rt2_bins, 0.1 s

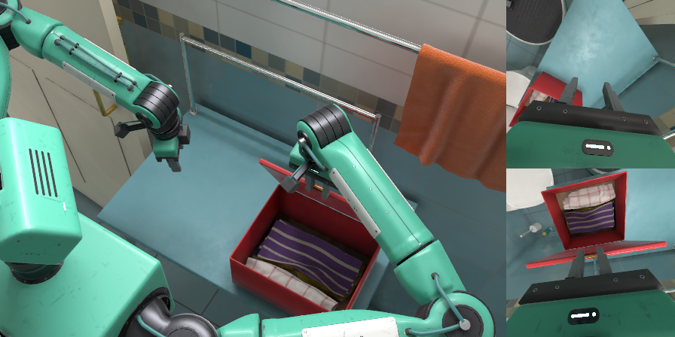R 501 -250 369, 8 1 -100, -2 100 0, 24. L 465 90 280, 14 1 -99, 86 50 12, 50. Base. Camera -87 -480 1328, 48 31 -82, 53 -85 -1

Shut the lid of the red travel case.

0 121 128 123 128 128 128 218 128 128 128 128 128 128 140 128 128 128
